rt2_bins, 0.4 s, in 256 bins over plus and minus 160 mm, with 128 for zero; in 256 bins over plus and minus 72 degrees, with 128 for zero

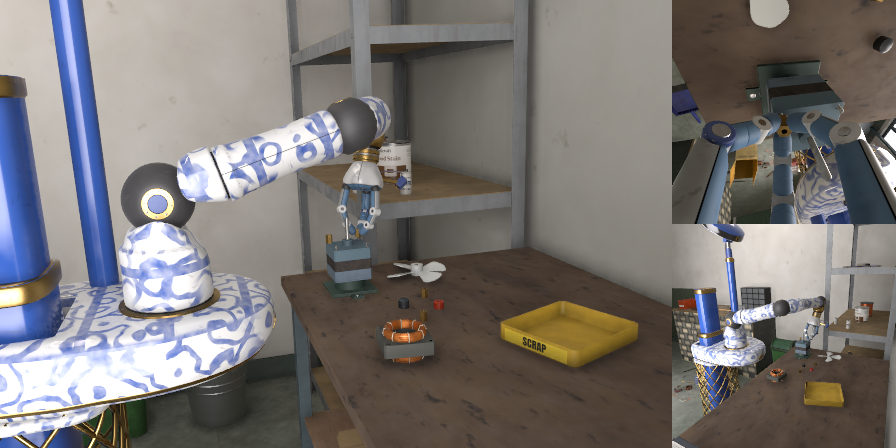R 461 285 125, -20 -21 -96, -48 -83 29, 8, tips 0 -12 146, 10 6 146, -11 5 147. Base. Camera 117 -959 420, 22 95 -21, 97 -24 -5

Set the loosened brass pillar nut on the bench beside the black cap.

0 128 128 145 128 128 128 255 128 128 128 128 128 128 128 128 128 128 128 128
